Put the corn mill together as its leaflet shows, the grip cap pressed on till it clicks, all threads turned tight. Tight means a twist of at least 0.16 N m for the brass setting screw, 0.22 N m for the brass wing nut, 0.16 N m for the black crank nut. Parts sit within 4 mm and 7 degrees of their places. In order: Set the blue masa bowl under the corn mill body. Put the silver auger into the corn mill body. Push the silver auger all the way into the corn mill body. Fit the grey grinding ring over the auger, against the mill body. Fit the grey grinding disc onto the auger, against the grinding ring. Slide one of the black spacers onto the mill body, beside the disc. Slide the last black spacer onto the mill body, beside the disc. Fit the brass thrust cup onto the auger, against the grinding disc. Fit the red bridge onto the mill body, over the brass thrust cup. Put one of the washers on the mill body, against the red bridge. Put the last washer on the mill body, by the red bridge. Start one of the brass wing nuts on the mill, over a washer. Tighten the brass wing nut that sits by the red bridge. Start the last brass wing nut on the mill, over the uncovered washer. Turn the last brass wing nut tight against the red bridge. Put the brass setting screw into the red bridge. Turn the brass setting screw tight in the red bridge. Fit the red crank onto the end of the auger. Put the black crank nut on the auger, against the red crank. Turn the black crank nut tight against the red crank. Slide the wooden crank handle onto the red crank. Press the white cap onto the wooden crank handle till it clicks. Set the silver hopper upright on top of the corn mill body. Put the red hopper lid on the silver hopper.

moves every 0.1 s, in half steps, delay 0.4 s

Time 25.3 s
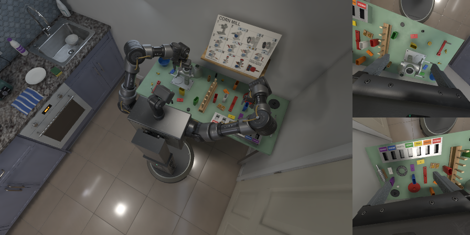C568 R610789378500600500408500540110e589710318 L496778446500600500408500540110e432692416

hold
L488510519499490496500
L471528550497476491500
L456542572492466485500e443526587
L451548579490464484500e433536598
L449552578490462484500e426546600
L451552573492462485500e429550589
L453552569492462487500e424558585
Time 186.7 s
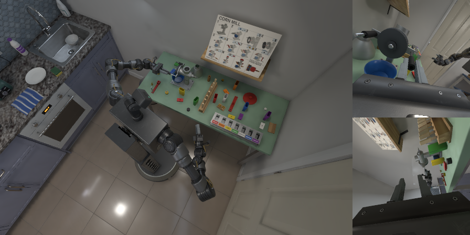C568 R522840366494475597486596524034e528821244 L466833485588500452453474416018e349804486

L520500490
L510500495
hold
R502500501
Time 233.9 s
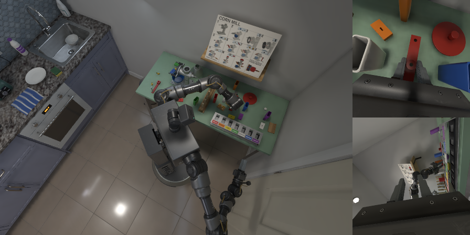C568 R600831295536475590498596528034e539813190 L608869427527582551588500453028e550778422

L456400467492500504500e483398507
L444406459487500508500e475390505
L437412454480500510500e467392510
L435416454477498512500e460396512
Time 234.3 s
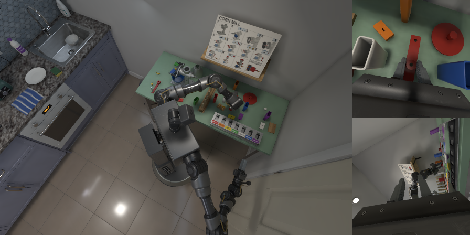C568 R601831295536475590498596528034e539813190 L607864426527582550588500452028e550776423

L431416453477498513500e456402513
L427418451477500513500e454416519
L424420448477500513500e450428524
L424422448477500513500e444422518
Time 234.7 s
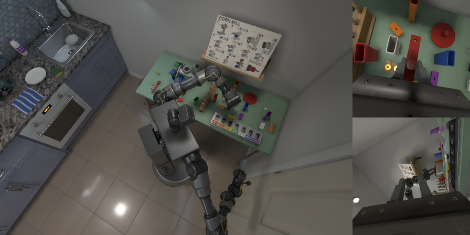C568 R600831295536475590498596528034e539813190 L596847418523588542588499452028e545755425

L421424451477500513500e442426517
L416424454477500513500e441438527
L412428459477500513500e439454539
L409432464477500513500e437462545
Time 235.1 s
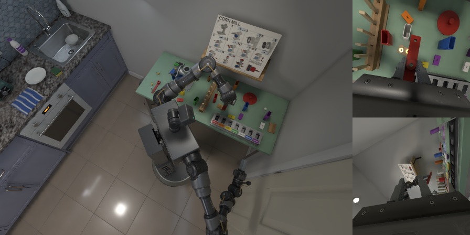C568 R600831295536475590498596528034e539813191 L581831408515595527588499453028e536738429

L401440474477500513500e432470556
L402450483479500512500e432480560
L433468493485500508500e450490543
L472486497
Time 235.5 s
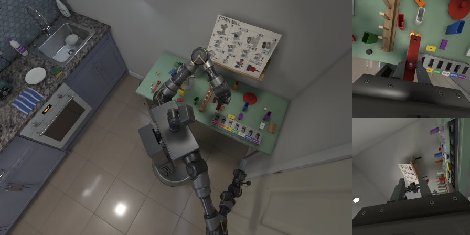C568 R600831295536475590498596528034e539813191 L565816400507599512588500452028e524726434

L496496499
hold
hold
hold
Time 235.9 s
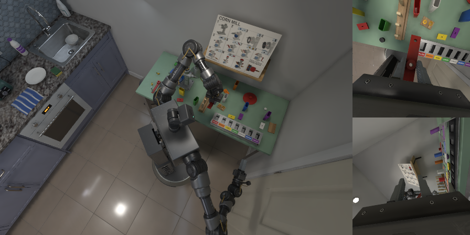C568 R600831295536475590498596528034e539813191 L549808397501600500588499452028e512721445

hold
B500500505
B500500519
L500498500 B500500538
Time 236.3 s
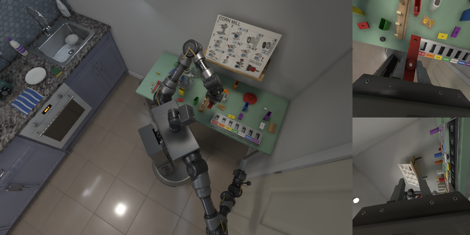C568 R600831295536475590498596528034e539813191 L549808397500600500588500453028e512721445

R499498504 B500500554
R498498508 L496498507 B500500558
B500500552
B500500537
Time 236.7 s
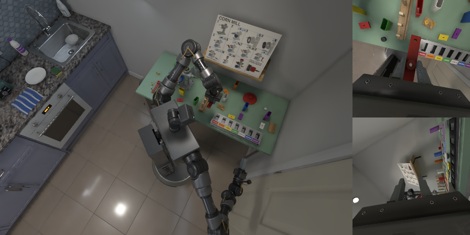C568 R601831299534475591497596528034e541813192 L547808399500600500589500455028e510721446

L502496494 B500500517
R502502492
L502498494
L501498498
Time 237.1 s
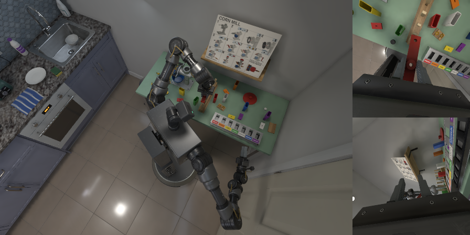C568 R604831321519475595493596527034e561814204 L535808411500600500595500470028e491721451

R497498501
hold
hold
hold
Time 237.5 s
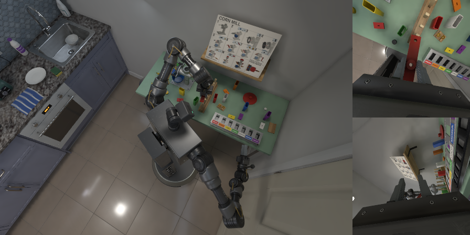C568 R605831322518475595492596527034e565813207 L534808411500600500596500471028e487721451

hold
hold
hold
L488486538500498485500
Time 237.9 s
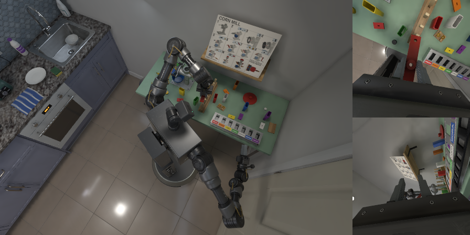C568 R604831322518475595492596527034e565813207 L534808411500600500596500471028e488721451

L475476576498494472500
L463470602499492464500
L459474607500492462500
L462474603500492462500e351546565
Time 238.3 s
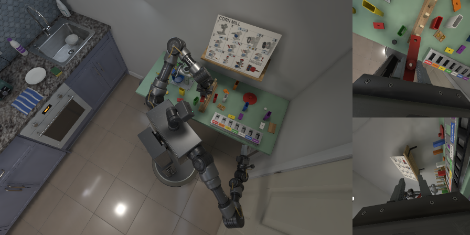C568 R604831322518475595492596527034e565813207 L534808412501600500596499471028e488721451

L466476598497490463500e347560556
L465478596499490464500e351574544
L460482598499490464500e354590535
L457486602497490463500e358604523
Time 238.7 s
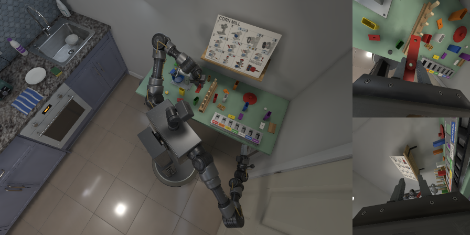C568 R604831322518475595492596526034e565813207 L527803432526597500594475476028e464726465

L455488601497490463500e361616514
L453492598497490463500e372622499
L452496596498492461500e380626482
L447504592497492463500
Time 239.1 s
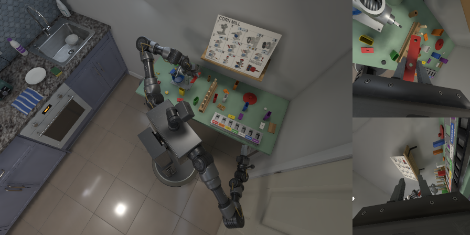C568 R604831322518475595492596527034e565813207 L520799452550587501586451483028e434740476

L444508589497490463500
L441516586497490463500
L438522583498492461500
L433530577497492463500
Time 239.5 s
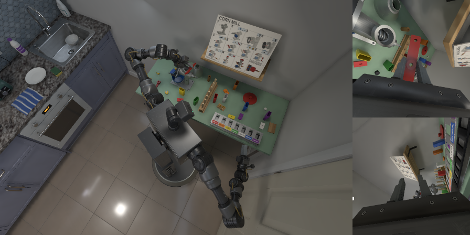C568 R604831322518475595492596527034e565813207 L511798472571571502571430489028e407765476

L431536570497492463500e445608430
L430544559497492463500
L428552553498494461500
L428558542497494463500
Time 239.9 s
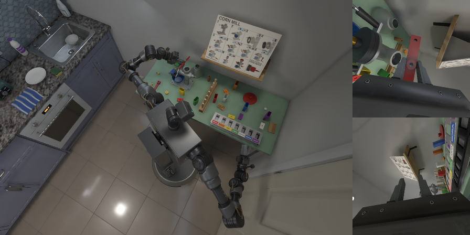C568 R604831322518475595492596527034e565813207 L501802488584553505554416494028e389790467

L428564534497494463500e485584430
L429570523499494464500e494584433
L437572513499496464500
L462570494499498477500
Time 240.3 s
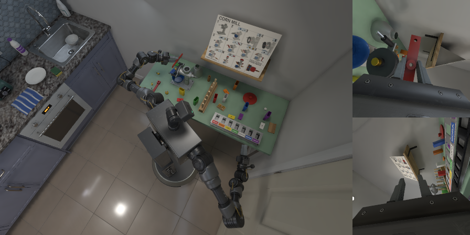C568 R604831322518475595492596527034e565813207 L484812502596527508527404498028e379810452

L488560479499498489500
L502536480
hold
hold
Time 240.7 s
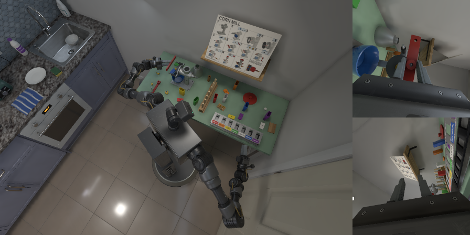C568 R604831322518475595492596527034e565813207 L471827506599502512502400500028e376827438

hold
L500498500501502498500
hold
hold
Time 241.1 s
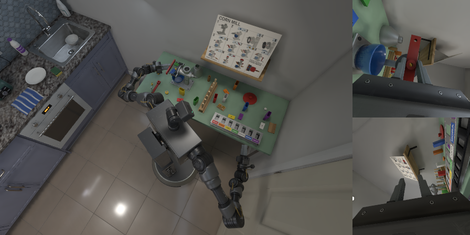C568 R604831322518475595492596527034e565813207 L470833503599500512500400500028e376831433

hold
hold
L505498497
L509496492
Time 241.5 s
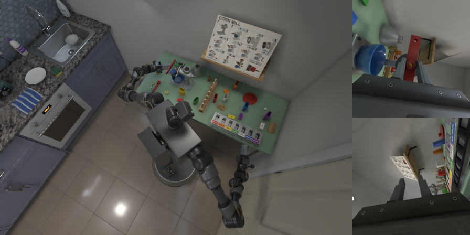C568 R604831322518475595492596527034e565813207 L470833504599500511500400500028e376831434

hold
hold
hold
hold
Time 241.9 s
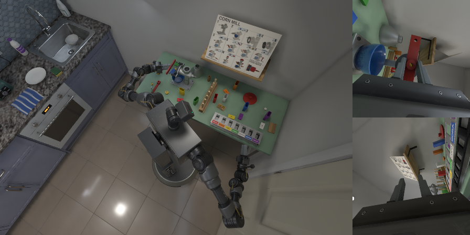C568 R604831322518475595492596527034e565813207 L471833503599500511500400500028e376831434

hold
hold
L501498498
hold
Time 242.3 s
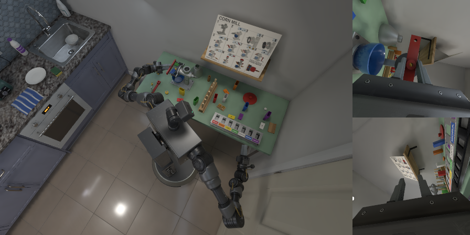C568 R604831322518475595492596527034e565813207 L472833503599500511500400500028e377832433

L501498498
hold
hold
hold
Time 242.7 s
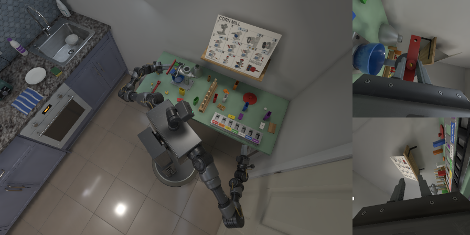C568 R604831322518475595492596527034e565813207 L472833503599500511500400500028e377832433

hold
hold
hold
hold
